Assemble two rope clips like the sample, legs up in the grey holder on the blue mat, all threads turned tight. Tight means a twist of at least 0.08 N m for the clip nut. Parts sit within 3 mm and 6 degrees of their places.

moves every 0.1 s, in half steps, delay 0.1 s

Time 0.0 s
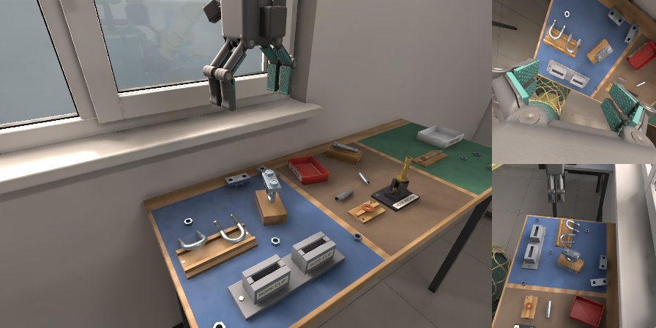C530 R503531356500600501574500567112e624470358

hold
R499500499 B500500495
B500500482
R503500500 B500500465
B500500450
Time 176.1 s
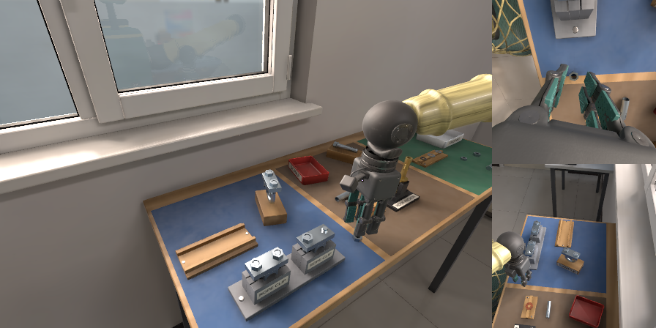C530 R565603360500600500481500598032e682517361

R501534501
R500534500
R500526500
R500514500500502500500
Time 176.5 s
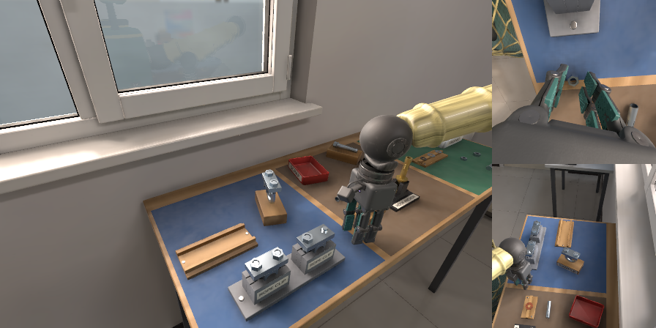C530 R565610360500600499483501599032e681519362

R499506499
hold
hold
R500498500501500501477
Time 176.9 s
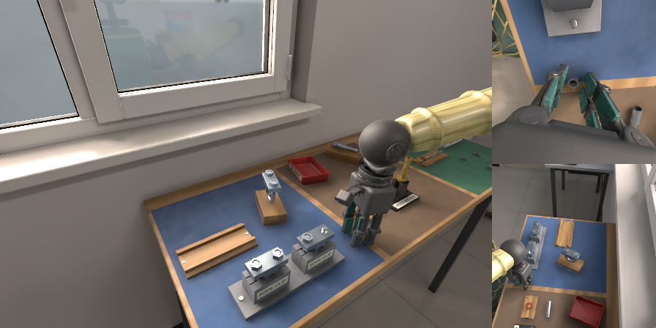C530 R565612360500600499484501599032e680519363

hold
hold
hold
hold
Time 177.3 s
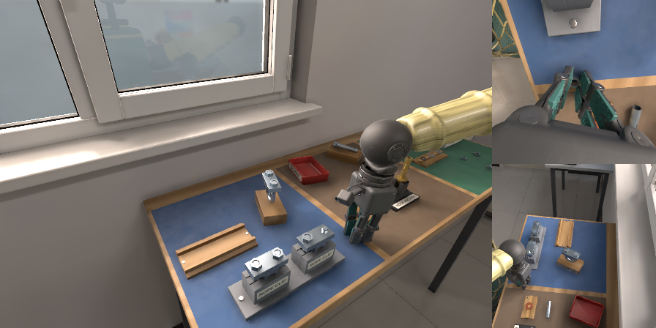C530 R565611360499600500484500599015e681519362

hold
R499494499500496500504
R499486499500488500500
R497472497500468500500e500498497
R493460496500446500500e503496497
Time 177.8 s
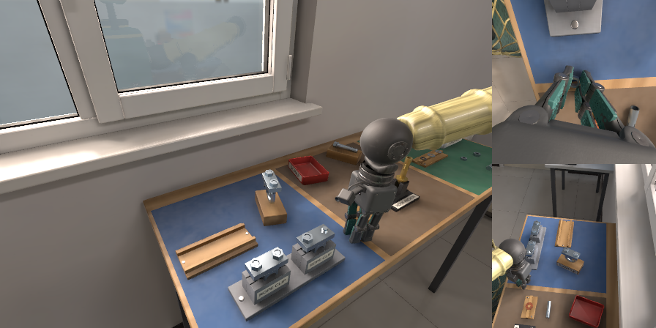C530 R565610360499600500480500598015e681519362

R490456493500422500500e496494499
R485454489500404500500e492492500
R480456487500396500500e487494505
R477460484500394500500e482496508
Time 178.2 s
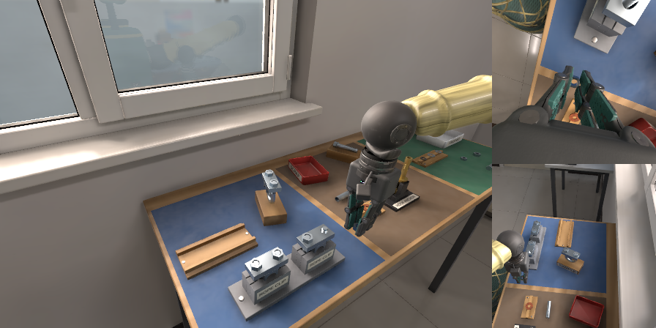C530 R563601359500600500432500573015e681518362

R474464481500392500500e478496510
R471464479500390500500e475498513
R468466479499388501500e471500514
R466470478499388501500e468500514
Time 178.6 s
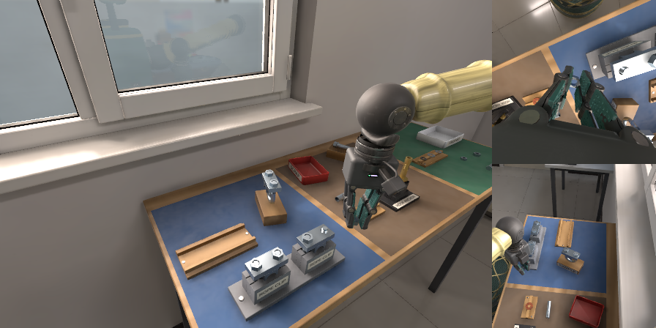C530 R557592355500600500400500502015e676517364

R465472476499388501500e464502516
R462474474500386500500e458504519
R462480474500394500500e458506519
R465490476499410501500e461506516
